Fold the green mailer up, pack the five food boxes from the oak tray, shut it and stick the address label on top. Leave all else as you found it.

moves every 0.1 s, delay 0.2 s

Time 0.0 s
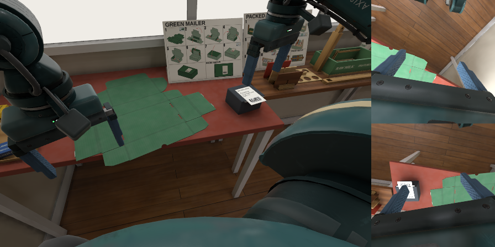C545 R545559352500600501418501443110e601535313 L449569298500600501418501443110e389523253 E465545

hold
R500497500e500497500 L500497500
R500490500e500490500 L500490500e500490500
R500482500e500482500 L500482500e500482500
R500476500e499479501 L500476500e500477500
R500474500e498479502 L500474500e500476500
R500476500e499479501 L500476500e500477500
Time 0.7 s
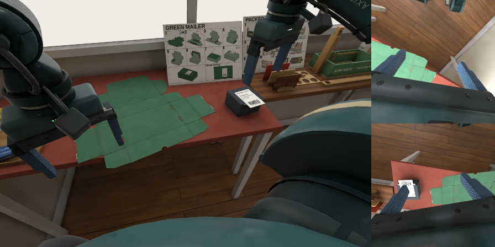C545 R545558352500600501418501443110e601535313 L449569298500600501418501443110e389523253 E465545

R500482500e502476497 L500482500e500480500
R500491500e502483497 L500491500e500488500
hold
hold
hold
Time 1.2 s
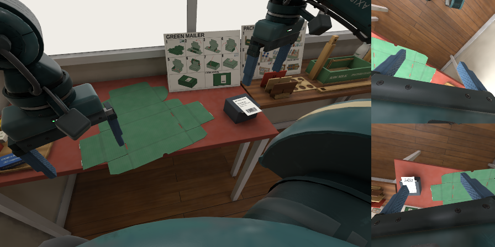C545 R545559352500600501418501443110e601535313 L449569298500600501418501443110e389523254 E465545

hold
R484501501498504508460 L511500499499495493460
R466503502495508517460 L524499500497490485460
R445501502491513526460 L538496502494483476460
R431496502486518533460e491513511 L547491503490477469460
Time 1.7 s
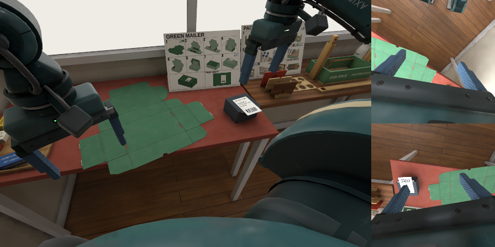C545 R543559352496600500417497445107e601535313 L451569298504600500419503441109e388523254 E465545

R425486502481521537461e491513513 L550483506487473465460
R426477503477523537500 L547476511485471465468
R431468506472523536500 L541469516483470465500
R438462509468523534500 L535464521482470466500
R447457514466522532500 L527462526480471467500
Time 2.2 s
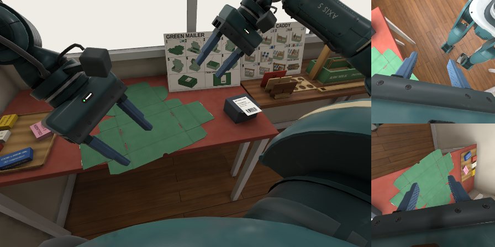C545 R506553354436575485426434486057e595543320 L476561301560580496464522409060e388535255 E465545

R454455518464521530500 L520460529478472467500
R462455524461519528500 L510460534477472468500
R469457529459517527500 L502461537476473469500
R475460534458516526500 L494464540475474469500
R481465538457515525500 L487467542475474469500e497508495
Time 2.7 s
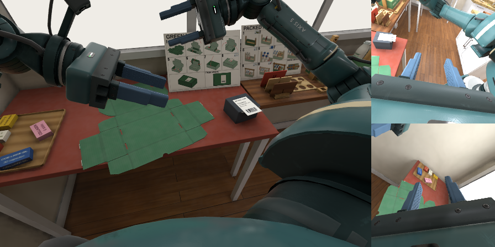C545 R481531363403519485476421556050e586554327 L486541316593535514519488403050e388546255 E465545

R486471543456513523500 L479472545475475469500e496503495
R489478546455511523500 L472477545474476469500e495502494
R492486549455510522500 L466483545474476469500
R495493551454510522500 L460488545474477469500
R497501551454509521500 L455495543474477469500
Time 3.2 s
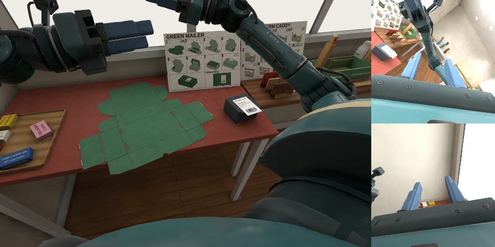C545 R473516384404473512517483597050e577562331 L476526338588497548534432435050e387550253 E465545

R497510551454509521500 L451503541473477469500
R497521549454508521500 L448511538473477468500
R498529547454508520500 L445518535474477468500
R497538543453509520500 L444525530474477468500
R496544538453509519500 L442532525474477468500
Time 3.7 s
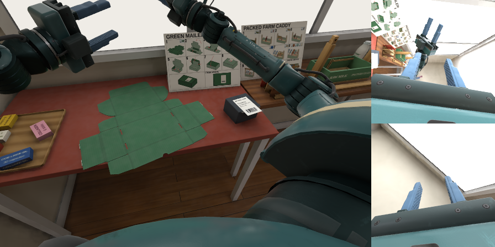C545 R471520409422465552519566573050e569564334 L452527360555488582500401485050e383543250 E465545

R494553531453510518500e483499507 L443539519474476468500
R493559525454511517500e480504506 L444546513474476468500
R490566515454512516500e477507505 L447551505474475468500
R490567507454513516500 L450556498474474468500
R488569496454513514500 L455559490474474469500
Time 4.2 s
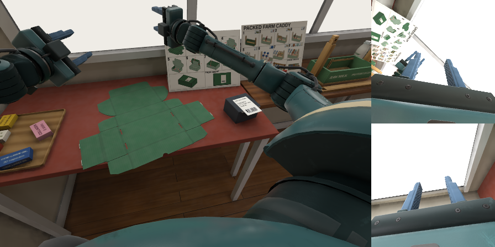C545 R469545426441498580494600498050e561562338 L422546370515511598443420517050e382533248 E465545

R489571488455514511500 L459563484473474469500e504487502
R488570478456516508500 L466563476473473470500e504490503
R488567469456517506500 L471562469473472472500e502499503
R489562460457518504500 L478561462473472473500e499505500
R491558453459518501500 L483559456473472474500e498509500
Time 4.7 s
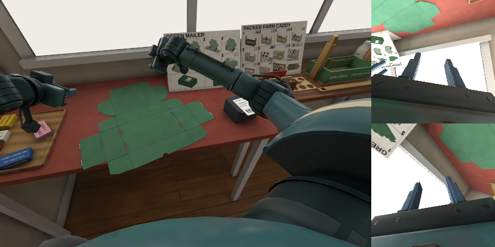C545 R462582421456552574464565433050e549568339 L401578363489555583404471506050e383527249 E465545

R493552445460519497500 L491554451472472476500e498511500
R496546439461519493500 L497550447471472477500e497514498
R498536433462518490500 L503543443470473479500e497514498
R501529432465517487500 L507537441470474480500e498513500
R503518442472514487500 L508526449474479484500
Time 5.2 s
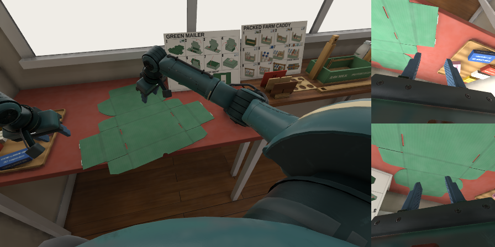C545 R458609394477592531438510422050e534573337 L395606338490592539408506461050e382532248 E465545

R504510457479510488500 L508517462480485489500
R503503477489505493500 L505507480489492495500
R501501493496502497500 L503502493495497498500
L501500499
R500500501
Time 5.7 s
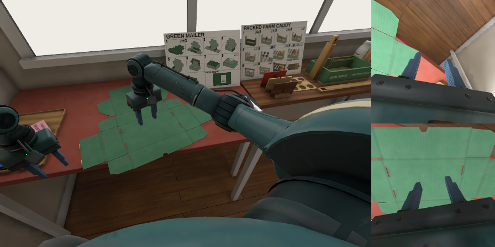C545 R459616371496600497424495435050e525575335 L398616319504600504424506435050e381536247 E465545

hold
hold
B503499498
B512497492
B526493484
B540488475
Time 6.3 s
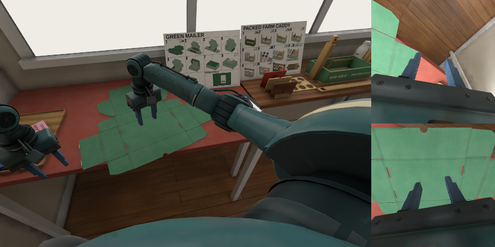C545 R459616372496600497424495435050e524575335 L398616319504600503424506435050e381537247 E465545

L499502502500500500500 B551485468
L500501502 B558483464
B561482462
L500500500 B561481462
B557482463
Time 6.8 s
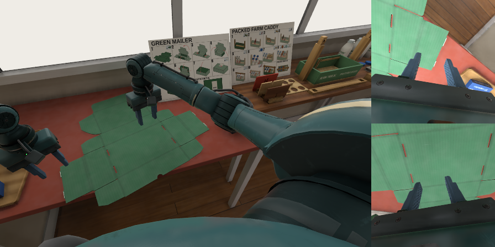C545 R459616372496600497424495435050e524575332 L398616319504600504424506435050e382537243 E465545

B550484468
B540488474
B528492482
B514496491
hold
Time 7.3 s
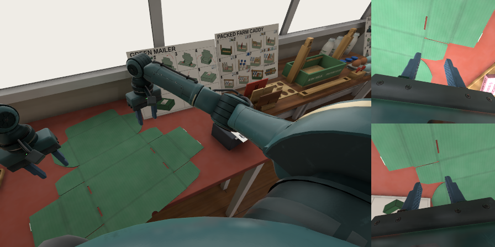C545 R459616371496600496424494435050e524575333 L398616319504600503424506435050e382537244 E465545

hold
hold
hold
hold
hold
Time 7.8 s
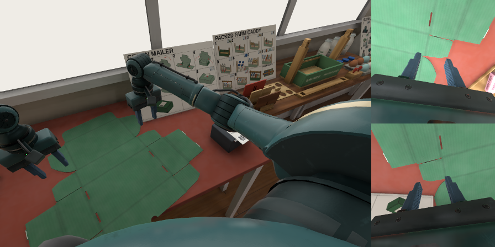C545 R459616371496600496424495435050e524575335 L398616319504600504424506435050e381537247 E465545

hold
E512500
E538499
E570498
E592498
E594498
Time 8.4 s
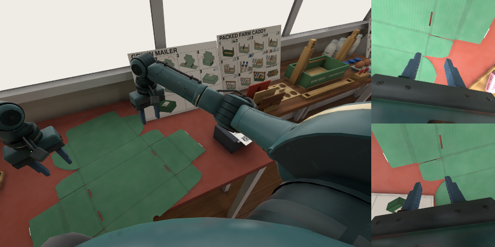C545 R465616373496600497421495438050e529575333 L402616323504600504421506438050e382537252 E467545

E573498
hold
hold
hold
hold
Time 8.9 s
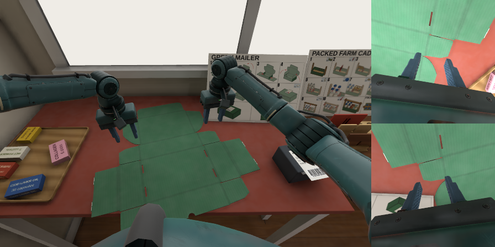C544 R522616373495600498404495473050e565576312 L444616351506600502404506473050e399537293 E490544

hold
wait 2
R499510501500500500540 L498510500500500500540
R498520501500500500540 L496520499500500500540
R497527501500499500540 L495526499500499500540
R497526502500499500540 L495525500500499500540
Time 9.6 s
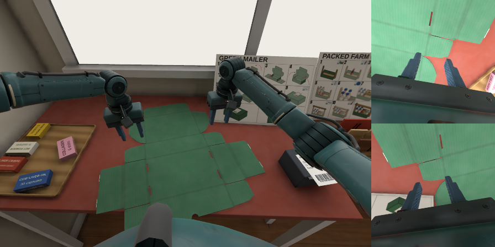C544 R527618372495600499403495477055e568576309 L449618353506600501403506477055e402538297 E492544

R498526501 L495525500
R498527501 L496527500
R499530501 L498530500e506514501
R499531500 L500531500
R499524500 L501523500
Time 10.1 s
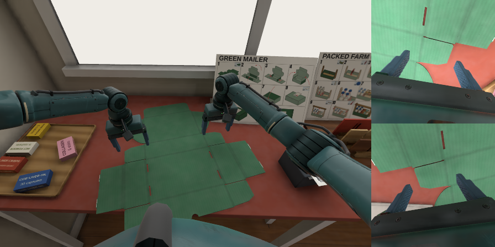C544 R526630372495600498403495476094e565580308 L446630353506600501403506476095e402546297 E492544

R500515500 L500515500
R499508500 L500508500
R499507499 L501508500
R499505500500500501500
hold
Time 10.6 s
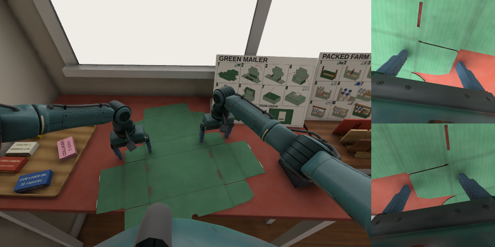C544 R526643373495600498403495476104e562583307 L446642353506600501403506476104e405552298 E492544

hold
R496504499 L504503502
R492503498 L507503503
R489503497 L510503504
R487502496 L511502504
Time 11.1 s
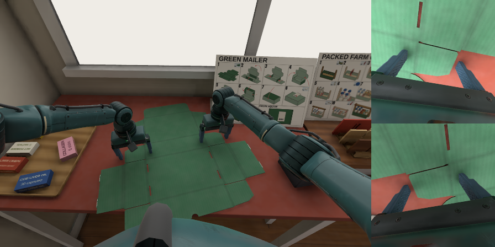C544 R526643373496600499403496476104e562583307 L446643353504600501403504476104e406553299 E492544

R491501497 L509501503
R494500498 L507500501
R494498498 L506498501
R494496498 L506496501
R494493499500500501500 L506493501501501499500
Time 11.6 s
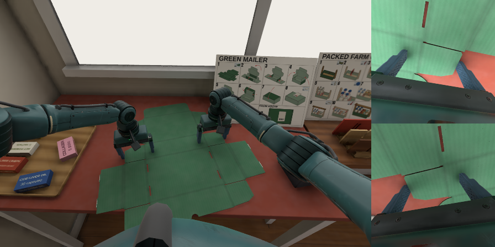C544 R524643372497600499403496476105e561583307 L448643354503600501403503475105e408553299 E492544

R494492499500500499500 L507491501500501501500
R493490499501499497500 L507490501499501503500
R492489498502499494500 L508489502499500506500
R490488498503500492500 L510488503498500508500
R488487497502500491500 L512487503498500509500
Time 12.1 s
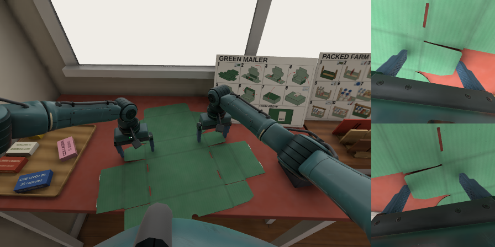C544 R524640372499600499403499477105e561582307 L448640354501600500403501476105e409551300 E492544

R486488497502499491500 L514487503498501509500
R487488497501499493500 L513488503498501507500
R496489499499499503500 L504490500500500498500e497491500
R507492502497500513500 L493492498503500488500e468490492
R514502504496500518500 L486502496504500482500e454498485
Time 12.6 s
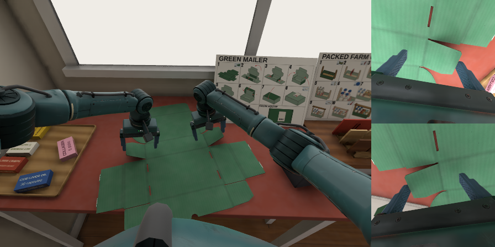C544 R520633371518598504404518477105e556580310 L452633355482598496405482476104e420548304 E492544

R513513504496500518500 L486512496505500481500e457509483
R509523502496500515500 L491523497504500484500e472515486
R504525501497500511500 L496526499503500488500e485518490
R498515500498500507500 L503516501502500493500e495513495
R494505498499500504500 L507505501501500496500
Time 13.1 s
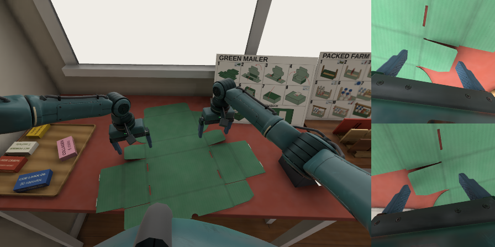C544 R524634372494600499403494476104e564582307 L447634354506600502403506476104e403548298 E492544

R493493499500500503500 L507493502501500498500
R496488499500500503500 L504488501500500498500
R495482499499500504500 L504482502501500496500
R494481498498500505500 L506481502501500494500
R495486499499500504500 L505487501501500496500
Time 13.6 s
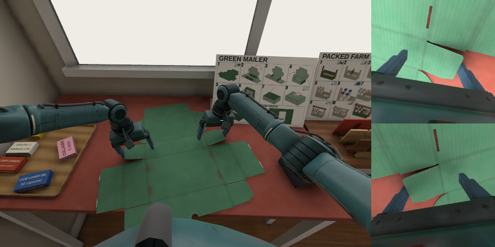C544 R523638372483598496404483476104e564583306 L449638354516599504404517476104e402551296 E492544

L502495500
hold
R500500500
hold
R499499500 L501499500500500499500
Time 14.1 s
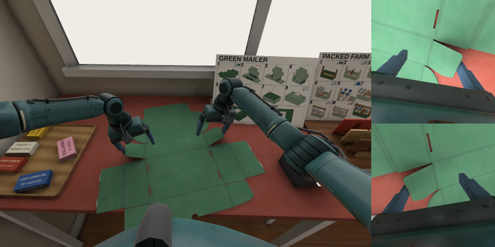C544 R521633371478597495405478477104e565582306 L451633355521598505405522477104e399550295 E492544

R497494499499500503500 L503494500501500497500
R495488499499500506490 L505488501502500494490
R492486498498500507500 L508486502502500493500
R489488497498500507480 L511488503502500493480
R484492496498500506500 L516493504501500494500
R483496495498500505485 L517496504501500494485e504501502
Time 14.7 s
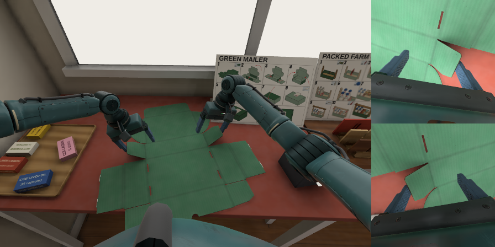C544 R520629371473596494407472477098e565582306 L452630355527596507407528477098e397549294 E492544

R481498495499500506500 L519498505501500494500
R480500495499500506486 L520500505502500494486
R479505495498500506500 L521505505502500494500
R480509495498500506488 L520510505501500494489
R481514495499500506500 L519515505501500495500
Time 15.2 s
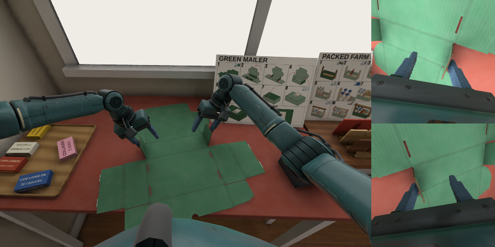C544 R510627369462592491411461478062e563583306 L462627357538592509411539478061e399551295 E492544

R482517495499500505500 L519517504501500496500
R486519496 L515518503501500497500
R490518497 L510518503
R494514498 L506514502
R496510499 L504510501
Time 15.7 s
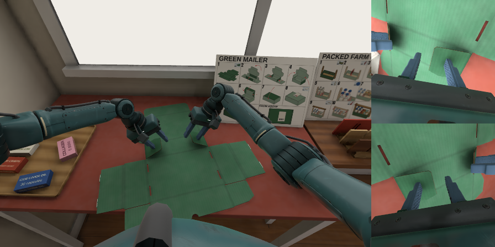C544 R501634366454588489414453479050e557587304 L471634359545589511414546479050e405558296 E492544

hold
R499501500 L501502500
R501491501500500499500e506497503 L499492500500500501500e497490502
R505478502501500496500 L495480499499500504500
R512467503502500492500 L488468497498500508500
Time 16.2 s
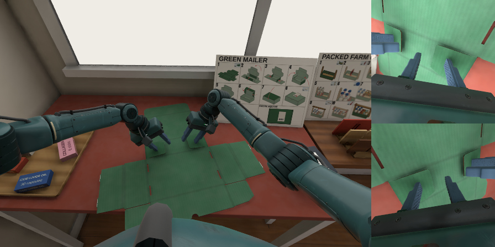C544 R499637366455589489414454479050e556587304 L473637360545589511414546479050e408561297 E492544

R517463504503500488500 L483463495497500512500
R521465505504500485500 L479464495496500515500
R525469503504500485540 L477469491496500515540
R531483488502500488540 L479483474497500512540
R537497470501500491540 L481496456497500509540
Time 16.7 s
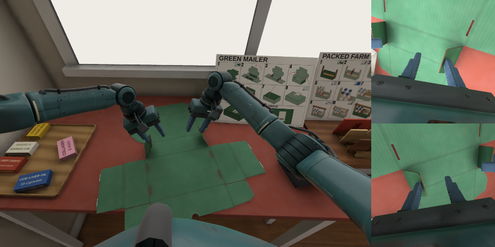C544 R506622368470595493408469477050e560581308 L466622358530595508408531477050e405546298 E492544

R539507458501499493540 L485506445497501507540
R537510455501499495536 L489509444498500506533e480482487
R532514453501500496500 L494514444499500505500
R527518451500500496500 L499517445499500504500
R523522450500500497500 L503521445498500503500
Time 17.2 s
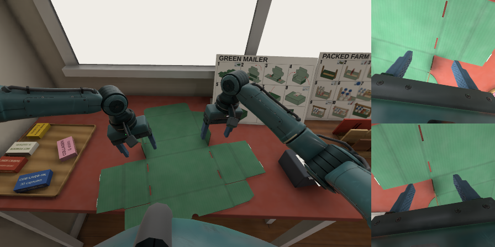C544 R523619353486599497404485476086e578585299 L457620337514599504404515476089e394537293 E492544

R521523451500500497500 L505522446498500503500
R521524451500500497500 L505523447499500503500e500507501
R519524452500500497500 L505523449499500503500e503511504
R515527461e516499479 L505527459e506518504
R510529472499500499500e516499478 L504529471499500501500e504527502
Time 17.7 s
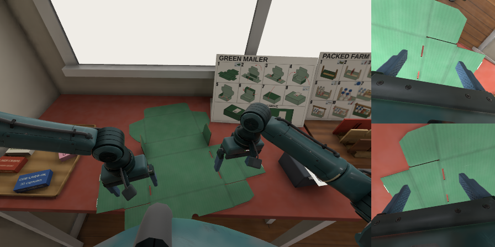C544 R536630328492600499403492476104e596590281 L458630309508600503403508476104e391538291 E492544

R506523486 L502522485e498526497
R502513495500500500500 L501511495500500498500e495517494
R500508499 L499507499501500497500e494509494
R500507500 L500505501501500497500e494505495
R500504500 L500503500500500498500
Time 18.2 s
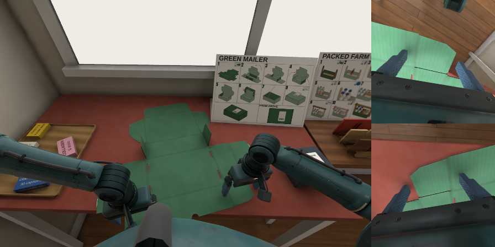C544 R540642316494600499403494476104e603590270 L460642296507600502403507476104e392548290 E492544

hold
hold
hold
R496503499 L504500502
R492503499 L509500503
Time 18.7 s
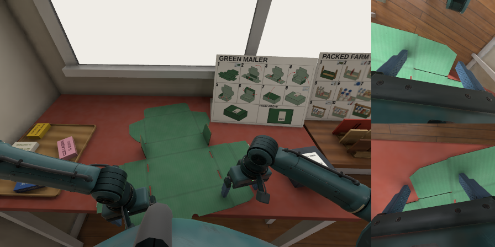C544 R540643316495600499403495476104e602591270 L460643296510600502403510476104e390550289 E492544

R488502498 L511500504
R485501497 L510499504
hold
R492499498 L505498501
R493497498 L505496501501501498500
